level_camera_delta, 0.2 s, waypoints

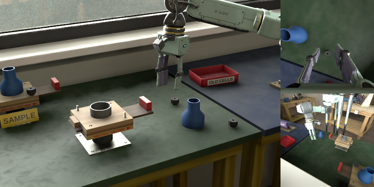R 82 456 1131, -7 99 -9, -77 0 64, 45. Camera 542, -1 40 92, 100 2 0

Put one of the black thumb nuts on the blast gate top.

R515522518508482494500
